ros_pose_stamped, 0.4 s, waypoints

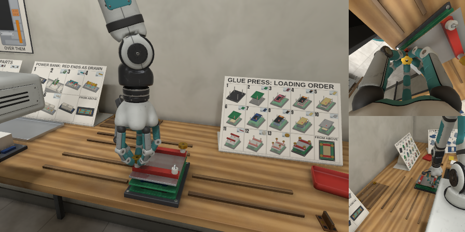R 219 -299 97, 0 0 -100, -9 -100 0, 21, tips 0 -18 145, 17 -6 145, 12 15 145, -11 15 146, -18 -6 145. Base. Camera -199 -474 361, 93 19 -32, 21 -98 4
pose: {position: {x: 0.2188, y: -0.2992, z: 0.0973}, orientation: {x: -0.999, y: 0.044, z: 0.002, w: 0.001}}
gripper: {position: 0.0209}
thumb: {thumb_x: 0.0000, thumb_y: -0.0179, thumb_z: 0.1451}
index: {index_x: 0.0172, index_y: -0.0058, index_z: 0.1454}
middle: {middle_x: 0.0115, middle_y: 0.0146, middle_z: 0.1453}
ring: {ring_x: -0.0111, ring_y: 0.0153, ring_z: 0.1456}
little: {little_x: -0.0185, little_y: -0.0061, little_z: 0.1454}
base: {forward: 0.0000, left: 0.0000, turn_left: 0.000}

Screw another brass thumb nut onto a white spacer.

pose: {position: {x: 0.2184, y: -0.2999, z: 0.0969}, orientation: {x: -0.896, y: 0.445, z: 0.001, w: -0.001}}
gripper: {position: 0.0060}
thumb: {thumb_x: 0.0000, thumb_y: -0.0086, thumb_z: 0.1401}
index: {index_x: 0.0012, index_y: -0.0017, index_z: 0.1363}
middle: {middle_x: -0.0014, middle_y: 0.0037, middle_z: 0.1363}
ring: {ring_x: -0.0010, ring_y: 0.0015, ring_z: 0.1366}
little: {little_x: -0.0034, little_y: -0.0003, little_z: 0.1373}
base: {forward: -0.0001, left: 0.0001, turn_left: 0.000}
